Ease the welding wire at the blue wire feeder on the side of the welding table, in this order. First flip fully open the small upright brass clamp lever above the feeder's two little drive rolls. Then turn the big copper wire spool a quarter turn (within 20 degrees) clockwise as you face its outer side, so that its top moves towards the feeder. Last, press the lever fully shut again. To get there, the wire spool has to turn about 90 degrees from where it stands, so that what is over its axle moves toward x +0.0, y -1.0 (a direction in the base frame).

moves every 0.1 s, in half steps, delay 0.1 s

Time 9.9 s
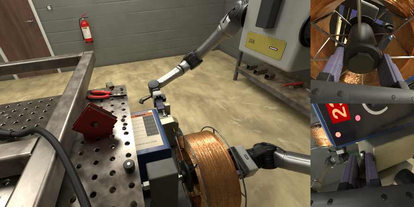C535 R499645440521533408492594533015e557604522 L546629336402500479479490597063e638586295

L500500496435500485500
L500500496430500484500
L500500496428498485500
L500500496428498485500
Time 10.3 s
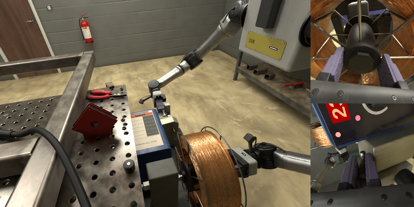C535 R499645440521533408492594533015e557604522 L546630336402501479481538590063e636585294

L500498496432500485500e489494496
L500498496437500488500
L500496496443500490500
L500496496453498493500
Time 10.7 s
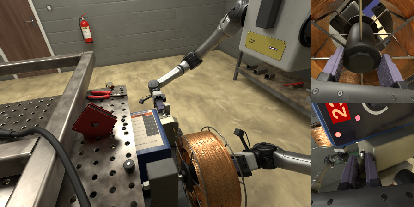C535 R499645440521533408492594533015e557604522 L546630336402501479488580559062e635584294

L500496496462500494500
L500496496474500496500
L500496496484500500500
hold
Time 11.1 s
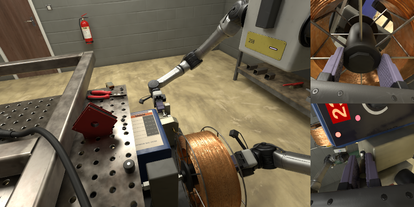C535 R499645440521533408492594533015e557604522 L546630336402501479494594533062e634584293

L499496497496500502500
hold
hold
R501500498504500500500 L499496497498500503532
R501498498514500504500
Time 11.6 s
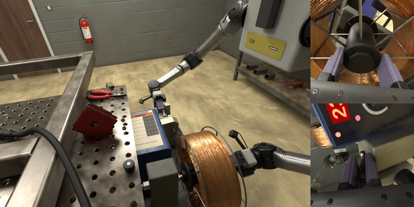C535 R499645440520534408492594534015e557604522 L546630336402501479495595531062e634584294

R502496497525500505500
R501492494533500508500
R501492494537500508500 L502496497
R502492492537498508500e468462518 L507500500
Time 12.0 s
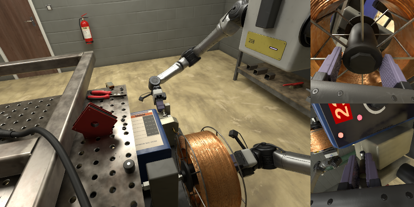C535 R499643440518552417489585551015e555600525 L545630335402500479494595531075e634583293

R502492492536498510500 L515500502
R502494492536498510500 L521500503
R503494490536498510500 L534500506
R503494490537498508500 L543500509
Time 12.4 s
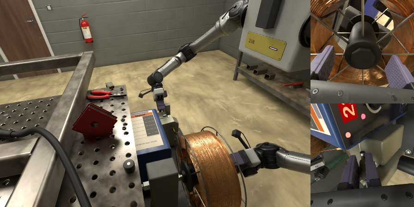C535 R500641438514575435484567573015e548593528 L549630336402500479493595530094e636583293

R503496490535498507500 L547500511e514492496
R503496490535500507500 L545500510
R504498489537500508500 L534500509
R504498489537498508500 L526500506
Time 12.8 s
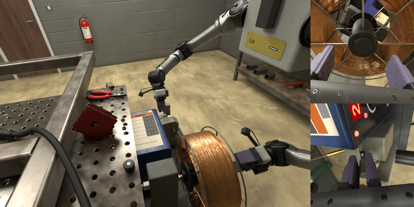C535 R500640436509591458481543588015e541588524 L559629338402500479493595530094e639582292

R504500489535498507500
R504500489535498507500 L504500500
R504502489534498506500
R503502490531498507500
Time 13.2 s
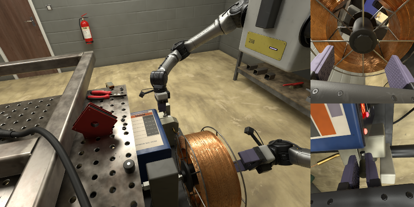C535 R501639434503599485479515597015e535585515 L561629339402500479493595530094e641581292

R504502493523500504500
R503502495517500503500
hold
hold
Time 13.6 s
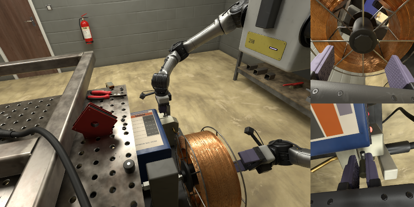C535 R501639432499600501478499598015e531583507 L561629339402500479493595530094e641581292

L500500500
hold
R503502499503500499511
hold
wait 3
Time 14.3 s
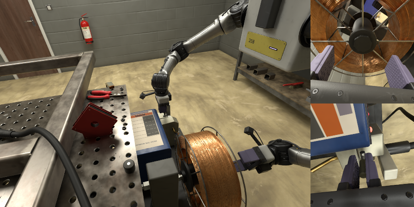C535 R501639432499600501479499598017e531583507 L561629339402500479493595530094e641581292

hold
R497496501500500500540
R500484500500500500540
R503464499500500500540
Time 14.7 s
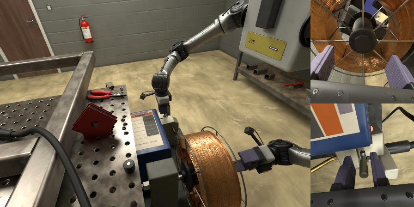C535 R501639432500600502478498598034e531583507 L561629339402500479493595530094e641581292

R510436503500500500540
R519418507500500500540e486466520
R525430508500500500533
R526452506
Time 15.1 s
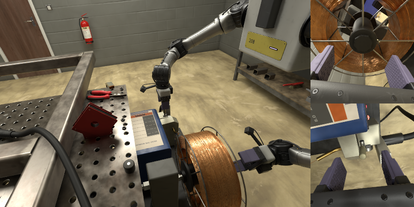C535 R503626433499600502479498598070e529579510 L561629339402500479493595530094e641581292

R519478504
hold
hold
hold
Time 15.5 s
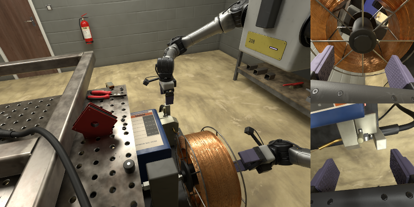C535 R507620434499600502478498598094e529577512 L561629339402500479493595530094e641581292

R500500500
hold
hold
hold
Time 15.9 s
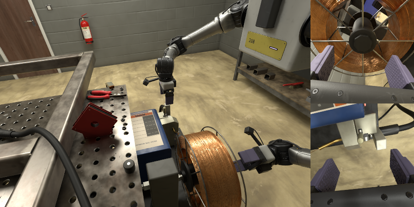C535 R507620434500600502478498598094e529577512 L561629339402500479493595530094e641581292

hold
hold
hold
hold
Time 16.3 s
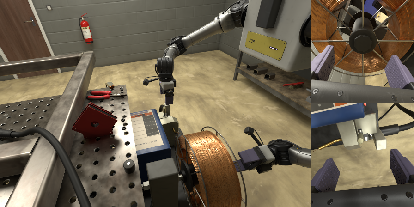C535 R507620434500600502478498598094e529577512 L561629339402500479493595530094e641581292

done
